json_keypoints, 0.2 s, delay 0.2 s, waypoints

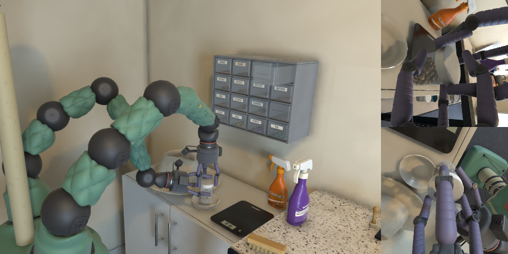R 599 -120 165, 0 0 -100, -56 -83 0, 62. L 600 -121 147, 85 -46 -25, 22 -12 97, 65. Camera -207 -887 722, 65 70 -29, 74 -68 2
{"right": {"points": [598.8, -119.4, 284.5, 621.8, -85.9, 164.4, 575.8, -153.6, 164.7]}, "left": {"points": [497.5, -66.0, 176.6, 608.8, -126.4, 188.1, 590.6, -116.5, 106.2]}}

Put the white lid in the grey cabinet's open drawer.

{"right": {"points": [598.8, -119.3, 284.4, 594.6, -84.5, 164.3, 603.2, -154.5, 164.5]}, "left": {"points": [497.4, -65.7, 176.7, 607.3, -125.3, 181.7, 592.0, -117.1, 112.9]}}
